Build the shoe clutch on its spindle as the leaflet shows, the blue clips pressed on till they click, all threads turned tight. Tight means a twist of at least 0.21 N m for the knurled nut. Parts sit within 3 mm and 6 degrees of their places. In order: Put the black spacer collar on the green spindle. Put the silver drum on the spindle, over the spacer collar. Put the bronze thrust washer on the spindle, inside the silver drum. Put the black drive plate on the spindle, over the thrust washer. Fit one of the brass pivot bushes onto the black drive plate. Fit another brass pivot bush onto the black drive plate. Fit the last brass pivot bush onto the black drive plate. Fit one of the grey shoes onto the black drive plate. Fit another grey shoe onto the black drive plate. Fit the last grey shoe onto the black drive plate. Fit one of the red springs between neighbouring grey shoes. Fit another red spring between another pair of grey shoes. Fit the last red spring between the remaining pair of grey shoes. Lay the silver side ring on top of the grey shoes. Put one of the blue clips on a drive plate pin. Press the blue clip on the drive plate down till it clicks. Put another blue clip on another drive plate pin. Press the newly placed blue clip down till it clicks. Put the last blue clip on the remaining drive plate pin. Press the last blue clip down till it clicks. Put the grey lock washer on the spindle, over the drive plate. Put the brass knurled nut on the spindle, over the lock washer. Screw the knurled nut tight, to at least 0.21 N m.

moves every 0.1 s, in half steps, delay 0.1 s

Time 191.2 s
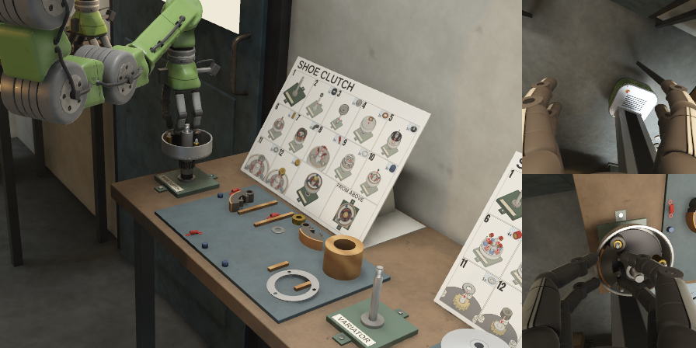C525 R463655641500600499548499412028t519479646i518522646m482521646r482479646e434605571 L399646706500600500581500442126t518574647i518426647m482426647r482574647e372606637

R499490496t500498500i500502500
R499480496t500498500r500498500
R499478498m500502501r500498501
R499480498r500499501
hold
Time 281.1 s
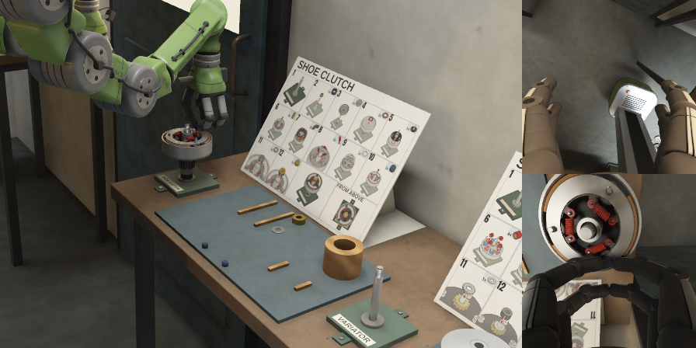C525 R476658645499600500443499582009t519487631i518511630m482507630r482493630e442613577 L399646706500600500581500442126t518574647i518426647m482426647r482574647e372606637

R499498496
hold
Ri500497499
Rt500501500i500499500m500499500r500501500
Rt500499500i500501500m500501500r500499500
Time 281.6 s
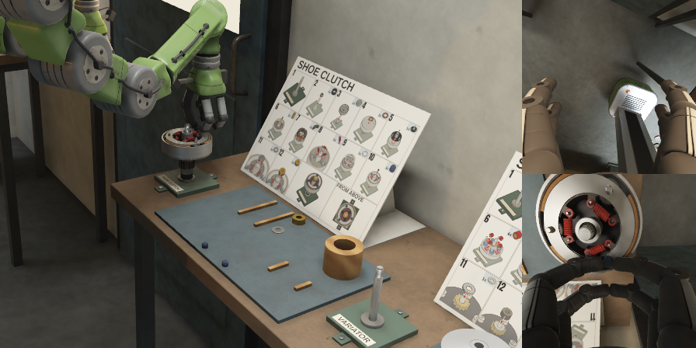C525 R476659645499600500443499582009t519487631i518511630m482507630r482493630e442613577 L399646706500600500581500442126t518574647i518426647m482426647r482574647e372606637

Rt500498500i500501500m500502500r500498500
Rt500498500i500502500m500502500r500498500
Rt500497500i500502500m500503500r500497500
Rt500496500i500504500m500506500r500494500
Rt500498499m500507500r500493500
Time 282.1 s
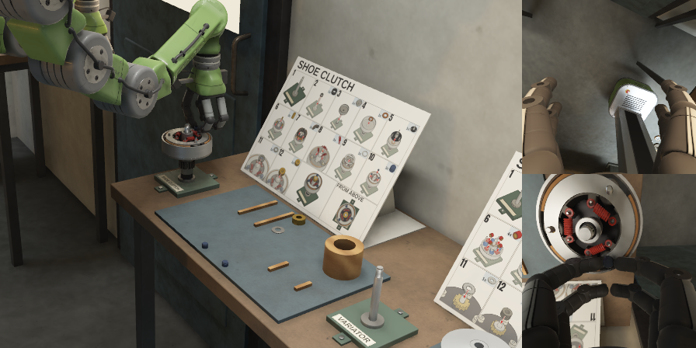C525 R476659645499600500443499582015t519484631i518514631m482510630r482490630e442613577 L399646706500600500581500442126t518574647i518426647m482426647r482574647e372606637

hold
Rt500501500
R499496498
R499488498m500501500
R497482495
